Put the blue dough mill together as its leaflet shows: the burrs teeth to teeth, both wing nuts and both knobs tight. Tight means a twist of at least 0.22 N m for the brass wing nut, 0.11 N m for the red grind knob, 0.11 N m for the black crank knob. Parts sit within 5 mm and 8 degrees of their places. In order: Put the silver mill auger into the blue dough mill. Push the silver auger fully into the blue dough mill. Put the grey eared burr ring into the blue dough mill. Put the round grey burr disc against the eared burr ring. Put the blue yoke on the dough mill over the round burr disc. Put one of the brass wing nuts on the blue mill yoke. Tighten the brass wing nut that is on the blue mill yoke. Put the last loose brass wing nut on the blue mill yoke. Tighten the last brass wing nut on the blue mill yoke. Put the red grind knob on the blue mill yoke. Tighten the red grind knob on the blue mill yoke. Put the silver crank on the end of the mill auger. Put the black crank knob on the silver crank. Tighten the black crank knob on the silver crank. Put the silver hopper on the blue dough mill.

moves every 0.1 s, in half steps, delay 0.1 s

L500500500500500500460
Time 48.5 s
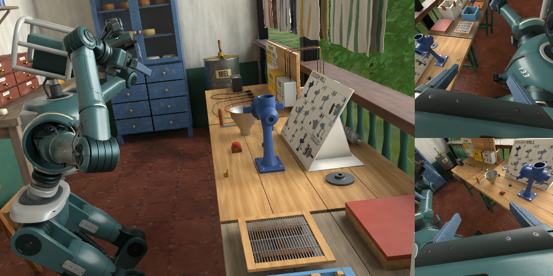C519 R444539539541551575584511447110e430572455 L422542608522562425403523491110e401567694

R504510494502500499500 L501508510500496500460
R510526484503500497500 L502520525499492503460
R515540474504500494500 L504532539497486503460
R520548470506498494500 L505540547497482503460
R521552468508498493500 L503542549497482503461
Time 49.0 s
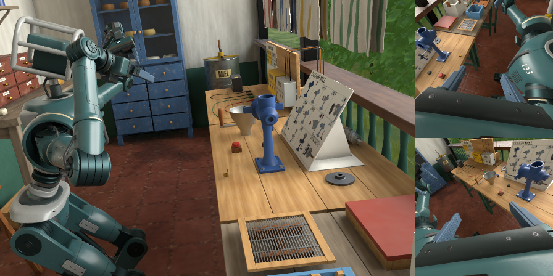C519 R446545535542548577584510447110e425578450 L423547614527562426404522483074e395571698

R517544474506500494500e393526448 L503536541499486503500
R510530480504500494500e407504460 L502526531499490503500e467512509
R510524484 L502520525499492503500e451512512
R511524488501500497500 L503520522499492503500e443504512
R508524487503500497500e499546503 L502520525499490503500
